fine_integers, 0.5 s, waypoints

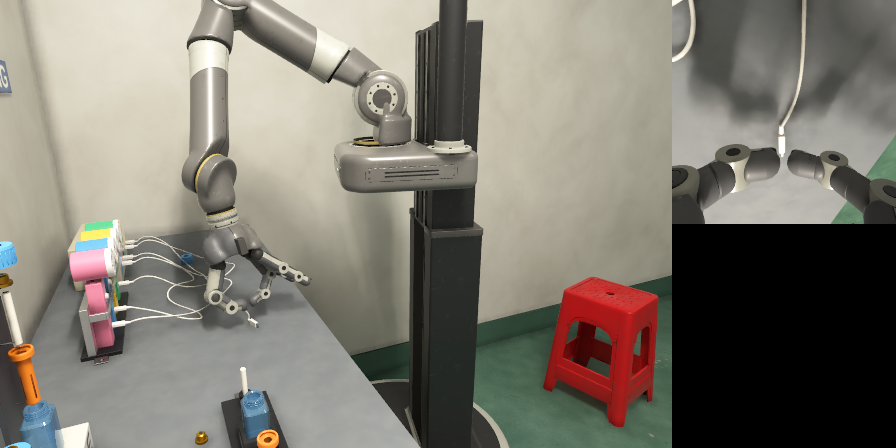R 368 229 41, -19 8 -98, -84 -53 12, 5, tips 0 -16 157, 30 125 157, 0 13 160, -30 125 157. Base. Camera 234 1105 462, -6 -96 -28, -100 7 -4
36838,22895,4073,27095,-15092,-3262,524,0,-1554,15731,3034,12455,15718,0,1299,15998,-3034,12456,15717,0,0,0

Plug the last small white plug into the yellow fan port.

36490,22893,3034,27098,-15111,-3274,519,0,-1526,15722,3034,12454,15727,0,1274,15982,-3034,12452,15723,-11,0,-3
